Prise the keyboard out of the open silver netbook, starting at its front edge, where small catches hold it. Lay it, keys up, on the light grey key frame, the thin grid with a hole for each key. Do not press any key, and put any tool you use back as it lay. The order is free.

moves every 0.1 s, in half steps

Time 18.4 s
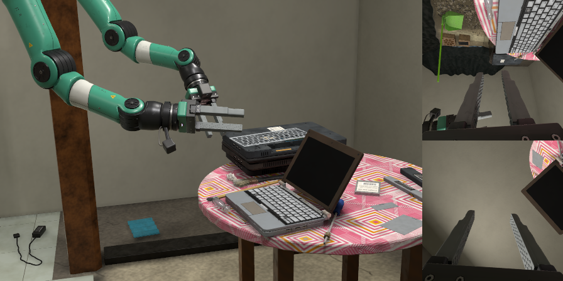C517 R517582565600509499494569573060e403552587 L500604615532570436589500545030e428542679

R500552500e502552499 L500554500e500554500
R500554500e502552499 L500554500e500554500
R500550500e500552500 L500550500e498554501
R500552500e502552499 L500552500e500552500
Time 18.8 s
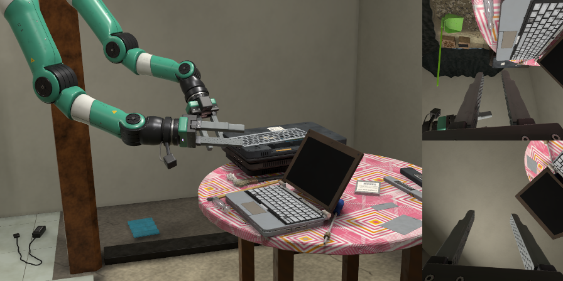C517 R517591565600509499494568573060e403561587 L500613615532570436589500545030e428551679

R500550500e500552500 L500550500e498552501
R500550500e500552500 L500550500e500552500
R500552500e502552499 L500552500e500552500
R500552500e500552500 L500552500e500552500
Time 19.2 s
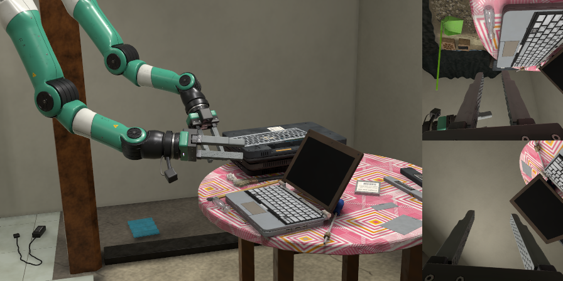C517 R517599565600509499494569573060e403570587 L500622615532570436589500545030e428560679

R500554500e502552499 L500552500e500552500
R500552500e500552500 L500550500e500554500
R500552500e500552500 L500552500e500554500
R500552500e500552500 L500552500e500554500
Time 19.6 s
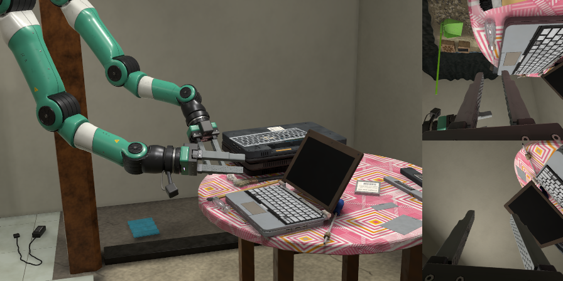C517 R517608565600509499494569573060e403579587 L500631615532570436589500545030e428569679

R500552500e500552500 L500552500e500554500
R500548500e498554501 L500548500e498554501
R500542500e496554501 L500544500e496556501
R500534500e494548502 L500536500e496550501
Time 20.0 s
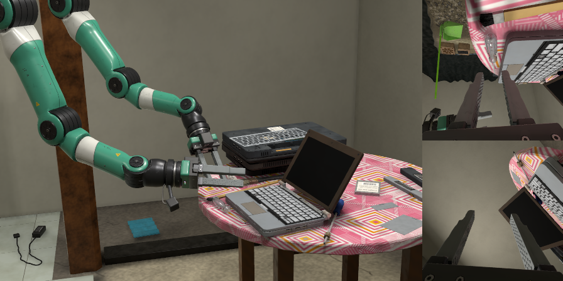C517 R517617565600509499494568573060e403588587 L500639615532570436589500545030e428578679

R500526500e496534501 L500526500e498536501
R500516500e498520501 L500514500e498520501
L500508500
hold
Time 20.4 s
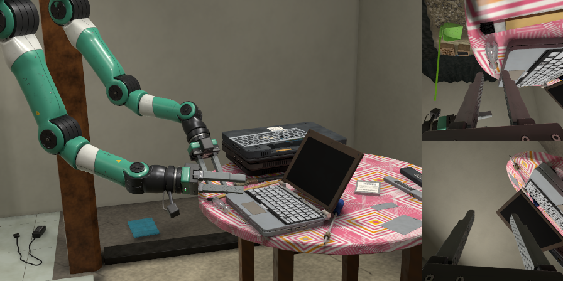C517 R517620565600509499494568573060e403592588 L500642615532570436589500545030e427583679

hold
hold
L500512500507500502500
L499524503516500503500
L499532503520500503500
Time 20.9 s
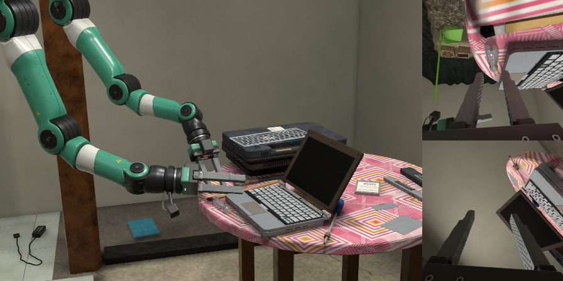C517 R517620565600509499494568573060e403592588 L500644615531573439589499545030e428582678

L499534503520500503500
L499534503517500505500
L499532503514500504500
L498532501512500504500
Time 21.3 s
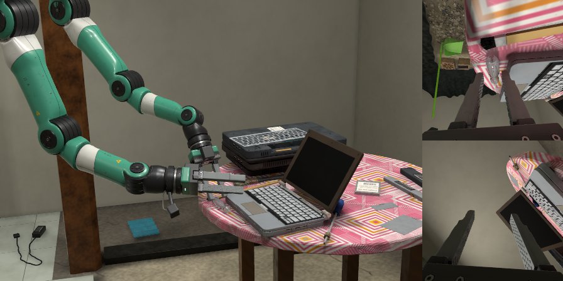C517 R517620565600509499495569573060e403592588 L500650615530579446589497545030e432578675

L499530503510500503470
L501522502
L503512503
hold
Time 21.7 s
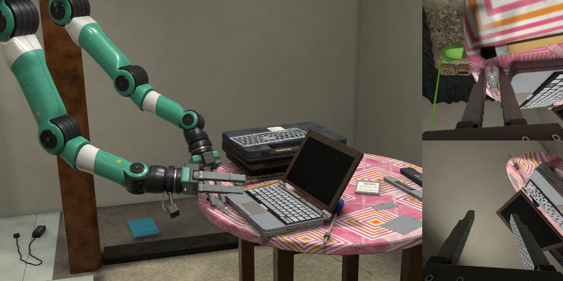C517 R517620565600509499495569573060e403592588 L500654616529581450590496544019e435574672

hold
L501502502
hold
hold
R491496499493496498500 L502476499492500494500
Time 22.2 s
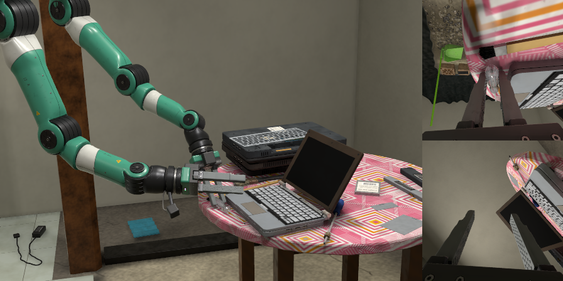C517 R517620565600509499494569573060e403592588 L500654616529581449590496544018e436574672

R482490496486492496500 L504452499483504487500
R473488495482488496500 L506438498479510478500
R468486492479488495500 L507442502487520471500
R468488494477486495500 L511454502499526466500
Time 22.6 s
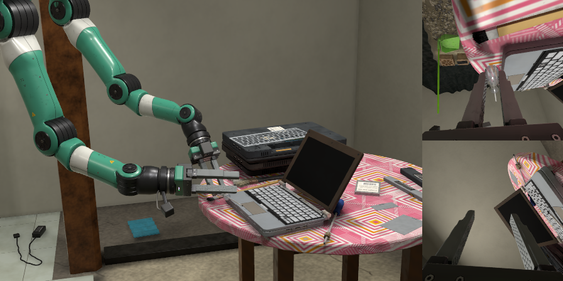C517 R512618564600507505492576564060e400593587 L501644616534573441592488539018e428582678

R464492494476486498500 L515466505506530464500
R461496497477486500500 L513476506513530464500
R459498498477486500500 L513482508515530465500
R457502498477486502500 L513482508517528464500
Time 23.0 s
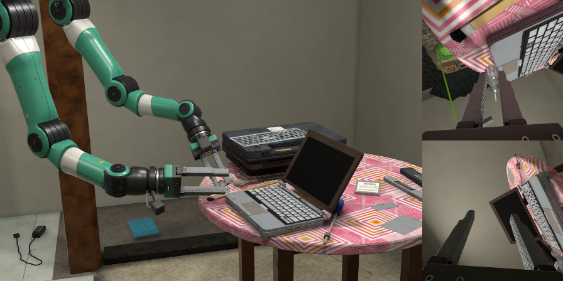C517 R506617564599508512487584552060e396594587 L504640617538569439592467520018e426584680

R457506498477484502500 L513482508517528464500
R453512500476484504500 L513480508517528464500
R451514500477486506500 L513480506517528464500
R451518498477486508500 L513480508517528464500
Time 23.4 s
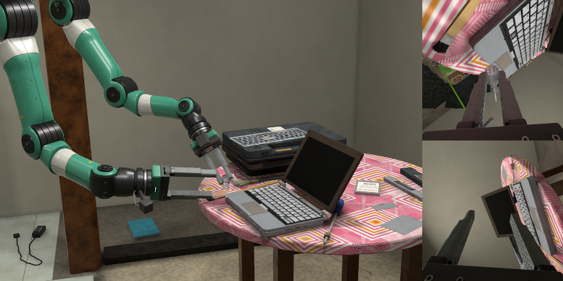C517 R498619564597513519481590538060e392595587 L506637618543567439585447501018e425584681

R449520501478486510500 L512480509518528466500
R447524500478486510500 L512480509518528466500
R445526500479486512500 L512480509520526465500
R441530500481486513500 L512480509520526465500
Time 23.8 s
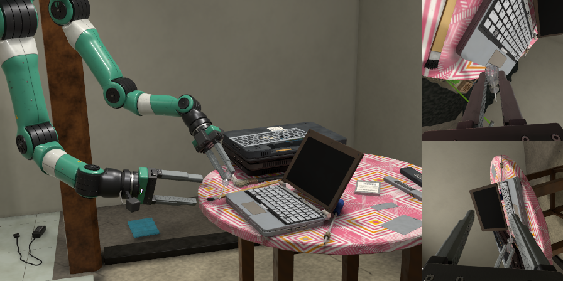C517 R488623564594522525472593525060e388596589 L508633620546564439571432482018e425585682

R439532501482486515500 L512480509520526465500
R438534499483488517500 L512480509520526465500
R438534499483488519500 L510480509521526465500
R449528499486490515500 L510478509521526465500
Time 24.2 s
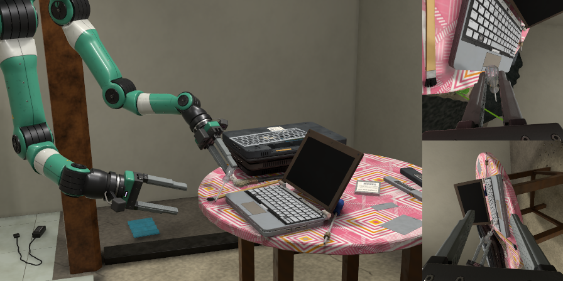C517 R478629564590534529462591513060e384597591 L510630621549562439551422463018e424586682

L510478509521526465500
L512478511521524465500
R498502501 L510480511521524465500
L510478511521524465500
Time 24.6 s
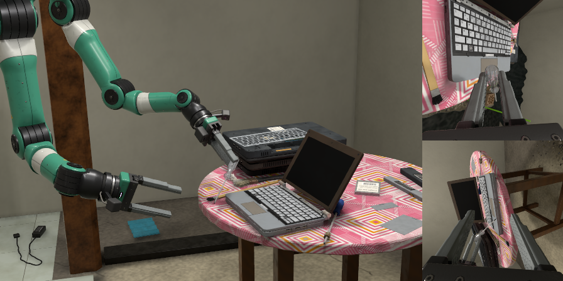C517 R475630564588537530459591510060e383597591 L512626623553559439528420447018e423587683

L508478510523524464500
L508478510523524464500
L508478510524524466500
L507482508518518472500
